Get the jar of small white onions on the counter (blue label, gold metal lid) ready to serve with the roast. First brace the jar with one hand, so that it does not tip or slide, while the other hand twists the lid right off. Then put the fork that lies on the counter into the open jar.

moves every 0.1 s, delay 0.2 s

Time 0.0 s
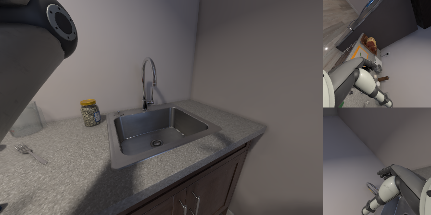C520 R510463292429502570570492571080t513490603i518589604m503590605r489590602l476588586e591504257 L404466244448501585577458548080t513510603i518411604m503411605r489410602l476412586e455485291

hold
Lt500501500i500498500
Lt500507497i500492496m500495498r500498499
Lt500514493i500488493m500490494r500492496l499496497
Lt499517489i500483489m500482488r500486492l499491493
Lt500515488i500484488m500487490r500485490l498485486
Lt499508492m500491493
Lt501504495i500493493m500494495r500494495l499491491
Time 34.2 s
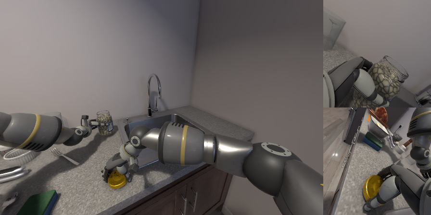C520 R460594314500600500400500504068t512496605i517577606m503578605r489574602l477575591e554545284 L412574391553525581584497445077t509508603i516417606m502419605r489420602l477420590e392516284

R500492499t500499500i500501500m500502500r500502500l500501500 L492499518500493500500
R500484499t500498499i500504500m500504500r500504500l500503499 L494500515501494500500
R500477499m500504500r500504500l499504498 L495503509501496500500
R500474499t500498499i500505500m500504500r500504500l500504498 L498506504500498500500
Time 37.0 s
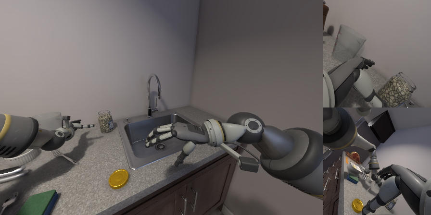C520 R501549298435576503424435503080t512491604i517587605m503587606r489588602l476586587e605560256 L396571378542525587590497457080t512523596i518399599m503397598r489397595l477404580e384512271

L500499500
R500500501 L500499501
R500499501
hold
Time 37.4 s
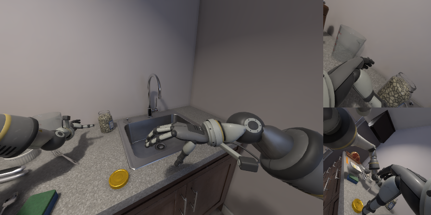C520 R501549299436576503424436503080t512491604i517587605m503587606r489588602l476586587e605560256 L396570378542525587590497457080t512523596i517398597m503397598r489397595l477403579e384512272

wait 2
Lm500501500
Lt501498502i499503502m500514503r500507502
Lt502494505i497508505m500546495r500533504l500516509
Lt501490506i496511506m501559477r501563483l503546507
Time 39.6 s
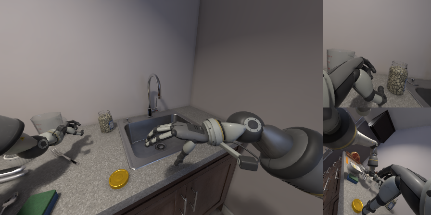C520 R501549299436576503424436503080t512491604i517587605m503587606r489588602l476586587e605560256 L398572363541558571557545431019t514483591i514439592m505464562r492466556l482467550e389499269

L504503480497513526500
L505503480496514525500t500499500
L505504481495515525500t500497500
L504506480493515524500t500497499i501504498r500500499
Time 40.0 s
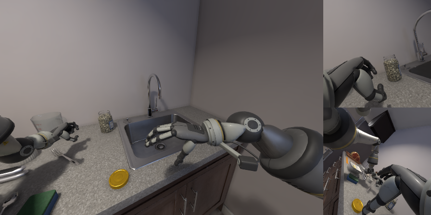C520 R501549299436576503424436503080t512491604i517587605m503587606r489588602l476586587e605560256 L399573355530573561524556421017t514483591i514442592m505464562r492466556l482467550e395491269

L504507480490515523500t500499500i500501500r500499500e518483501
L505509481487515521500t500499499i500502499r500499500e509486492
L505512483483514517500t500499500i500498500r500500501e497493485
L504514484479513513500i500499500r500501500e492498485
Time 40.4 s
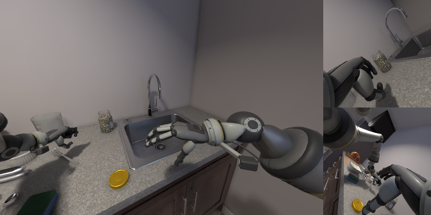C520 R501549299436576503424436503080t512491604i517587605m503587606r489588602l476586587e605560256 L401577346514589544486546412014t514480590i514443591m505464562r492466556l482467550e401484268

L503514488478511510500e500498497
L502514491479508508500e518494516
L502512493482506506500e530493527
L503510494485505504500e529495526
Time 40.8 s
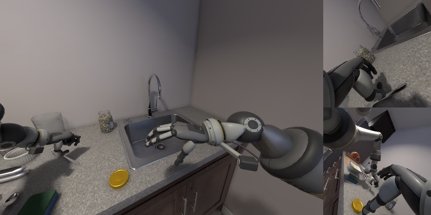C520 R501549299436577503424436503080t512491604i517587605m503587606r489588602l476586587e605560256 L402584339503599512466513407013t514479590i514442591m505464562r492467556l482467550e403482267

L502507495490503503500e520498518
L500503498496501501500r500499500e509499508
hold
L500500500
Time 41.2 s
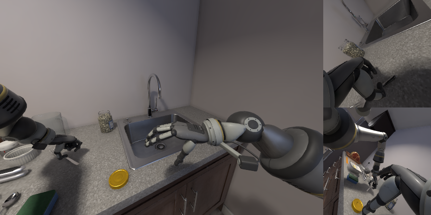C520 R501549299436576503424436503080t512491604i517587605m503587606r489588602l476586587e605560256 L402587337498600497461497408013t514479590i514442591m505464562r492466556l482467550e412481275

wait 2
R500500500
L500501499
hold
L500500500
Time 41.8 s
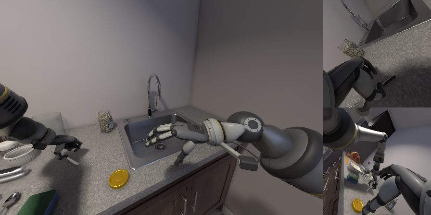C520 R501549299436576503424436503080t512491604i517587605m503587606r489588602l476586587e605560256 L402587337499600497461497408013t514479590i514442591m505464562r492466556l482467550e411481275

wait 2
L499505501e494504500
L497511502e487509500
L497515502e483512498
L499516501e483514499
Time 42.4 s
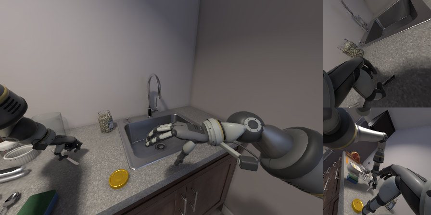C520 R501549299436576503424436503080t512491604i517587605m503587606r489588602l476586587e605560256 L402589337499600497461497408013t514479590i514442591m505464562r492466556l482467550e408483275

L499515501e486512500
L499513500e489511501
L500511499e491510501
L501509500e493507500
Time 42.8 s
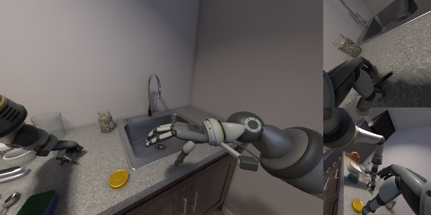C520 R501549299436576503424436503080t512491604i517587605m503587606r489588602l476586587e605560256 L401596338499600497461497408013t514479590i514442591m505464562r492466556l482467550e402489275

Le497503500
L500502499
hold
hold
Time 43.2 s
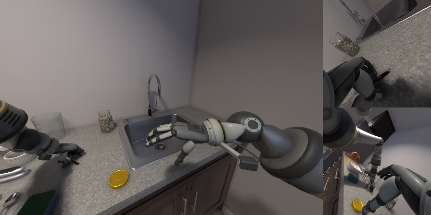C520 R501549299436576503424436503080t512491604i517587605m503587606r489588602l476586587e605560256 L401598338499600498461497408013t514479590i514443590m505464562r492466556l482467550e401490275

Li499498502
L500501499t500499500i500500502
Lt500495500i500503501
L500501500i500504501
Li500504501
Lt500498500i500504501
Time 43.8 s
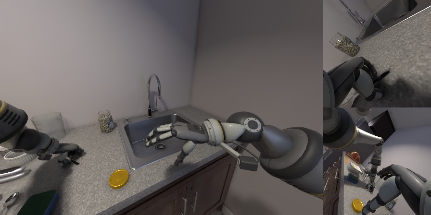C520 R501549299436576503424436503080t512491604i517587605m503587606r489588602l476586587e605560256 L401598338499600497461497408008t514476590i515445591m505464562r492466556l482467550e401490275

Li500504501
Lt500498500i500505500
Lt500498500i500505500
Lt500497500i500505500
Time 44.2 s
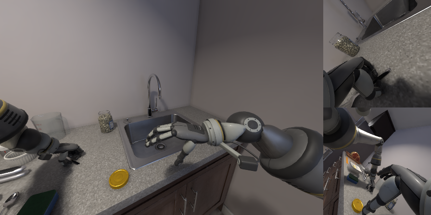C520 R501549299436576503424436503080t512491604i517587605m503587606r489588602l476586587e605560256 L401598338499600497461497408003t514473590i515450591m505464562r492466556l482467550e401490275

Lt500497500i500504501
Lt500500499i500501500
Lt501498498i501502498m500500499r500500498l500500499
Lt501497498i501503498m500500497l500500498
Lt501495498i501504498r500500497
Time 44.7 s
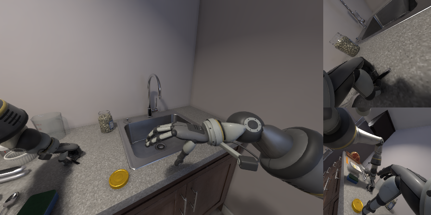C520 R501549299436576503424436503080t512491604i517587605m503587606r489588602l476586587e605560256 L401598338499600497461497408001t515472590i516453591m505464562r492466555l482467549e401490275

Lt500496499m500500497l501500498
Lm500500497r500500498l501500498
Lr500500498
Lm500500497r500500498l500500498
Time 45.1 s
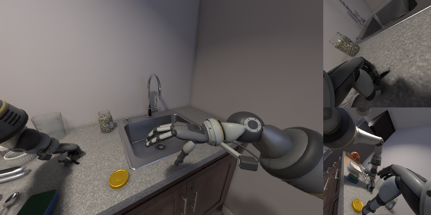C520 R501549299436576503424436503080t512491604i517587605m503587606r489588602l476586587e605560256 L401598338499600497461497408000t515471590i516453591m505464558r492466553l483467547e401490275

L499496500499500498500
L499491500497499495500m500500498r500500498
L498486501497499493500e511494505
L498484502497499492500e506496502
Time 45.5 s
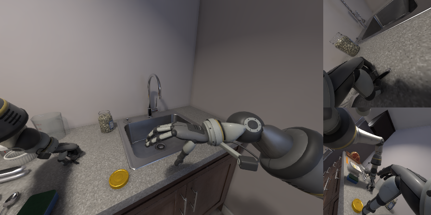C520 R501549299436576503424436503080t512491604i517587605m503587606r489588602l476586587e605560256 L401596337502600495461496408000t514471590i516453591m505463555r492466551l482467545e404489277

L497485503496499490500m500499499r500499499l500499499e505499504
L496487503495499488500e501503504
L495486504494498486500e495506501
L493483505494497485500
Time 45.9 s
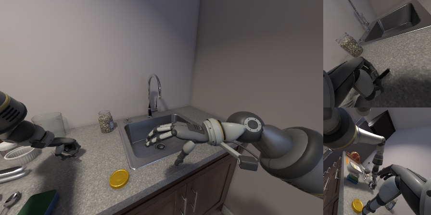C520 R501549299436576503424436503080t512491604i517587605m503587606r489588602l476586587e605560256 L400589338520597488462497407001t514471590i516453591m505463554r492465549l482466544e406488278

L491479506494497484500r499499499l500499499
L491478507494496482500
L489477509494495480500
L486476510494494478500
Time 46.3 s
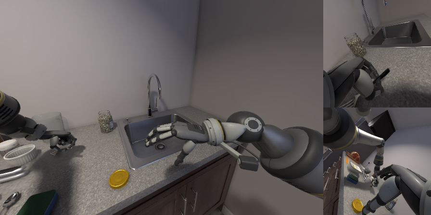C520 R501549299436576503424436503080t512491604i517587605m503587606r489588602l476586587e605560256 L397579341546587481467497406001t514471590i516453591m505463554r491465548l482465544e403492279

L483476510494493476500
L481476510494492476500
L480477509495490476500
L482475508496489478500
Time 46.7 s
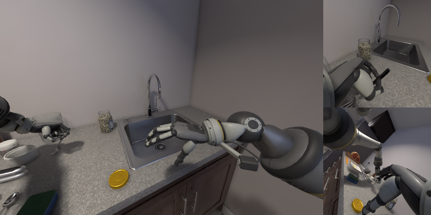C520 R501549299436576503424436503080t512491604i517587605m503587606r489588602l476586587e605560256 L390567346575563481477498403001t514471590i516453591m505463554r491465548l482465543e395502280

L490464507498488485500
L500451506500487491500
L505445505501487494500
L504447507501487495500
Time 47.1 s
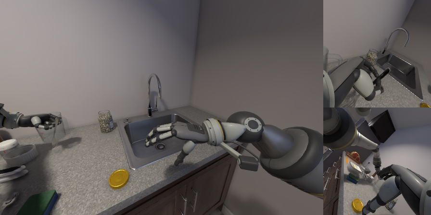C520 R501549299436576503424436503080t512491604i517587605m503587606r489588602l476586587e605560256 L388548349589545496496499400001t514471590i516453591m505463554r491465548l482465543e392501275

L505450513500486495500e518468489
L509453519500485495500e520471492
L515461528501485496500e513480491
L519471536501485496500t501496499i500504499e504491492
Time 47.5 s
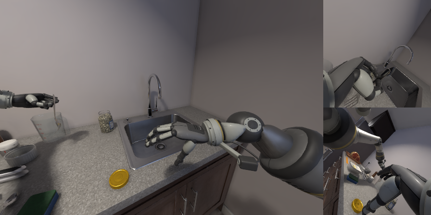C520 R501549299436576503424436503080t512491604i517587605m503587606r489588602l476586587e605560256 L391527357591538516517499402001t514471590i516454591m505463554r491465548l482465543e399488270

L520481543501486497500e500499498
L522488546501488498500e500505507
L522494544501489498500t502494497e505506516
L520500542500490499500e511507522
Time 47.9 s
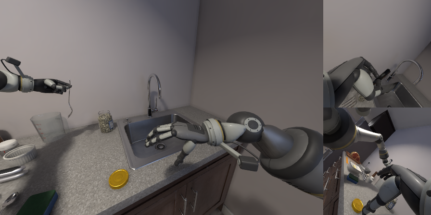C520 R501549299436576503424436503080t512491604i517587605m503587606r489588602l476586587e605560256 L399519374588534532534499406000t514472591i516455591m505463554r491465548l482465543e400486269

L520504541500491499500e509510522
L519504538501492499500e509511521
L515502533501493499500e512510522
L515503530500493500500e511510520
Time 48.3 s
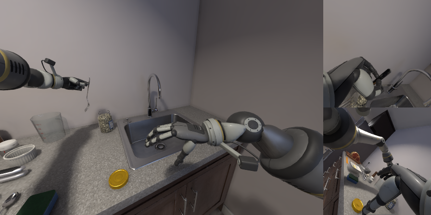C520 R501549299436577503424436503080t512491604i517587605m503587606r489588602l476586587e605560256 L408519392584532544547499412000t515471591i516454591m505463554r491465548l482465543e405490279

L514503528500494500500e509511517
L511502524501495499500
L510501521501495499500
L509501518500496500500
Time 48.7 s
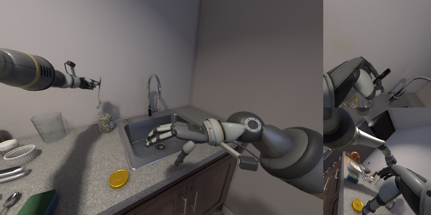C520 R501549299436577503424436503080t512491604i517587605m503587606r489588602l476586587e605560256 L414521406580531552555499417000t515471591i516454591m505463554r491465548l482465543e410495288

L506501510500498500500
hold
hold
hold
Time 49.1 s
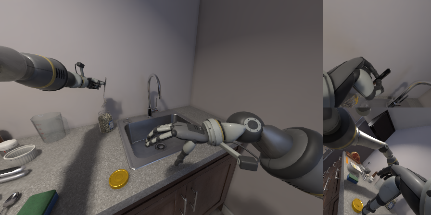C520 R501549299436577503424436503080t512491604i517587605m503587606r489588602l476586587e605560256 L416521410578531554557499418000t515471591i516454591m505463554r491465548l482465543e413497292

L501503496500504500500
L502507492500508500500
L502511490500511500500
L503515490500512500500
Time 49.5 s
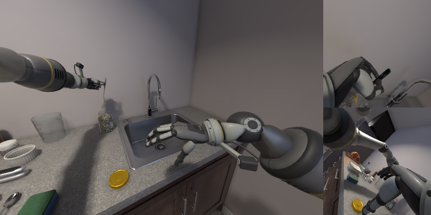C520 R501549299436576503424436503080t512491604i517587605m503587606r489588602l476586587e605560256 L417522408581531550552499415000t515471591i516454591m505463554r491465548l482465543e412498291

L502524494
L500532497500502500500
L499534498
L499535499499500501500
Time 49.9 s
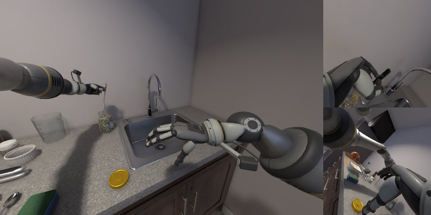C520 R501549299436576503424436503080t512491604i517587605m503587606r489588602l476586587e605560256 L418534404586531540543499410000t515471591i516454591m505463554r491465548l482465543e408503292

L500534500496500503500
L501533501494501505500
L502529502491500508500
L502524503488500510500
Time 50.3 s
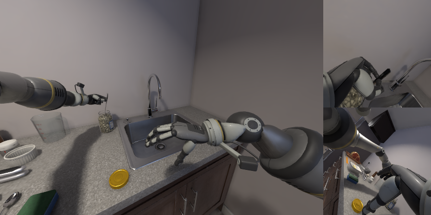C520 R501549299436576503424436503080t512491604i517587605m503587606r489588602l476586587e605560256 L418548404585536538542496410000t515471591i516454591m505463554r491465548l482465543e407508294

L503517503489500510500
L503513503491500508500
L501510502493500506500e510502506
L501508501494500505500t500496498i500502499e505502503
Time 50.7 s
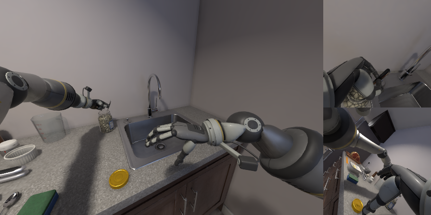C520 R501549299436576503424436503080t512491604i517587605m503587606r489588602l476586587e605560256 L419557405579553531544487411000t515471591i516454591m505463554r491465548l482465543e416508300

Lt500499499i500501500
L501500500t500501500i500500499
Li500499500
Lt501501500
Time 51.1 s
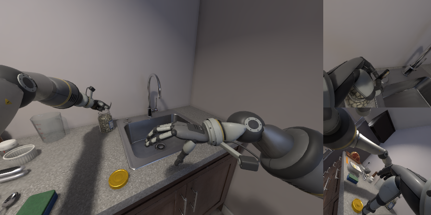C520 R501549298436576503424436503080t512491604i517587605m503587606r489588602l476586587e605560256 L419559405576558528544485412001t514472591i516454591m505463554r491465548l482465543e417509301

Lt501502500i500499500
Lt501504500i500497500
Lt500507500i499491500m500501502r500500502l500500501
Lt499509501i498486500m500500505r500502503l500500503
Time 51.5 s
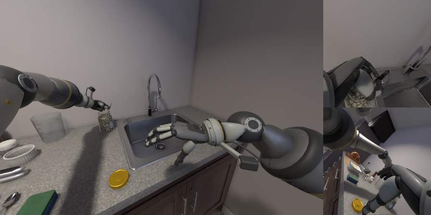C520 R501549298436576503424436503080t512491604i517587605m503587606r489588602l476586587e605560256 L419559405576558528544485412005t515475591i516451591m505463554r491465548l482465543e417509301

Lt499506500i499491500m500500505r501503503l500501503
Lt499502500i499496500m500500505r501502503l501503503
Lm500500504r500501502l501502503
Lr500500502l501501503
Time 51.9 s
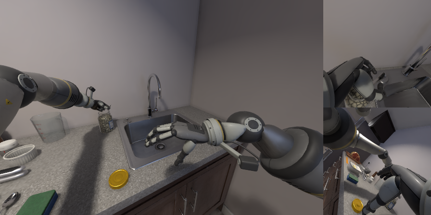C520 R501549298436576503424436503080t512491604i517587605m503587606r489588602l476586587e605560256 L419559405576558528544485412016t514481591i514441591m505463561r492467553l482468548e417509301

Lm500500502
Lr500500501l500500501
Lr500500501l500500501
hold
L498498499t500502500i500498500r500499501
L490488496t499505500i499495500
L480477493t497508500i499491500r500499501
L472469489t499510502i499490502
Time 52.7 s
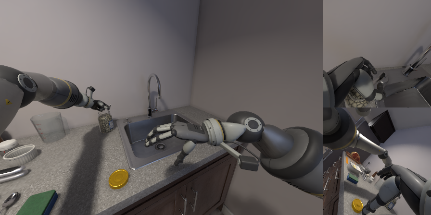C520 R501549298436576503424436503080t512491604i517587605m503587606r489588602l476586587e605560256 L417557404576558528544485412018t514482591i514439592m505463562r492467555l482468550e416508300

L467465486t499511506i499489506
L464465485t501509506i500491507
L464467484t500506505
L468471485t500504503
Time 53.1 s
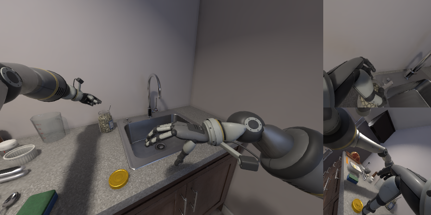C520 R501549298436576503424436503080t512491604i517587605m503587606r489588602l476586587e605560256 L403542399576558528544485412037t512494596i512426597m505463562r492466555l482468550e412504295

L474476488
L485487494
hold
L500500500
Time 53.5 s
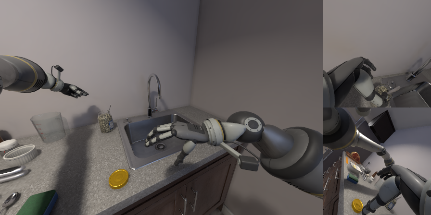C520 R501549298436576503424436503080t512491604i517587605m503587606r489588602l476586587e605560256 L392532394576558528544485412042t512498599i513424599m505463562r492466555l482468550e408506293

hold
hold
hold
hold
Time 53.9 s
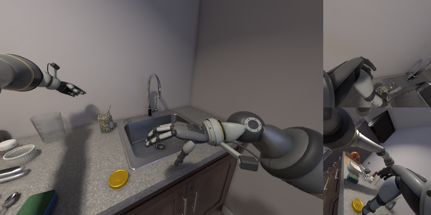C520 R501549298436576503424436503080t512491604i517587605m503587606r489588602l476586587e605560256 L391532394576558528544485412042t513498599i513424599m505463562r492466555l482468550e408506293

hold
hold
hold
hold
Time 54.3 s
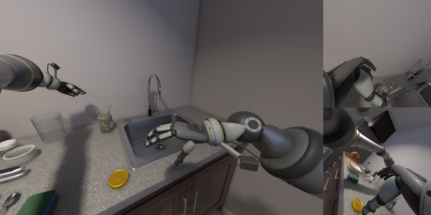C520 R501549298436576503424436503080t512491604i517587605m503587606r489588602l476586587e605560256 L391532394576558528544485412042t513498599i513424599m505463562r492466555l482468550e408506293

hold
hold
hold
hold
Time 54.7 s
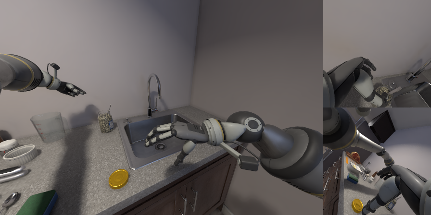C520 R501549298436576503424436503080t512491604i517587605m503587606r489588602l476586587e605560256 L391532394576558528544485412042t513498599i513424599m505463562r492466555l482468550e408506293

done
